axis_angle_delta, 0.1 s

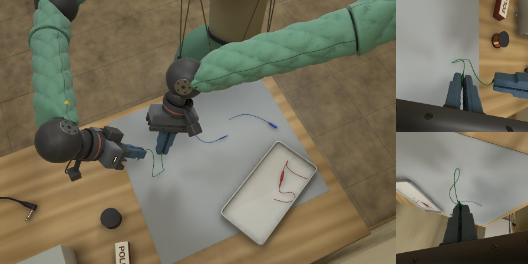R 880 177 117, -46 46 -76, -29 -88 -37, 3. L 836 213 89, 54 -7 -84, 55 -73 41, 6. Camera 1090 464 914, -37 -21 -90, -48 88 -1

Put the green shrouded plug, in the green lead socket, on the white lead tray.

right position: -2.4 -0.9 0.9; rotation: 0.55 -0.08 0.83 18.6; gripper: 0.0
left position: -0.1 0.3 1.6; rotation: -0.78 -0.62 0.00 10.3; gripper: 0.0
